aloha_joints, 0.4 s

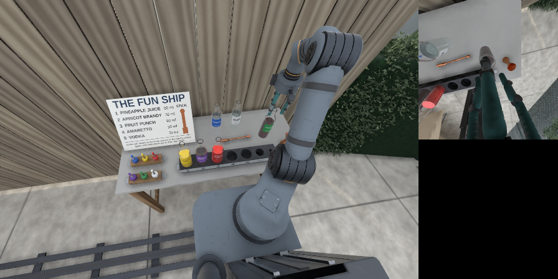R joints 45 -23 30 95 -18 65 -69, 527 -260 230, 0 0 -100, 48 -88 0, 58. Torso joints 818. Camera 10 158 839, 54 -8 -84, -15 -99 0
[0.787, -0.393, 0.518, 1.651, -0.311, 1.139, -1.208, 0.45, 0.818]

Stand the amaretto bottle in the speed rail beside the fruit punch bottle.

[0.791, -0.397, 0.534, 1.676, -0.290, 1.083, -1.191, 0.11, 0.818]
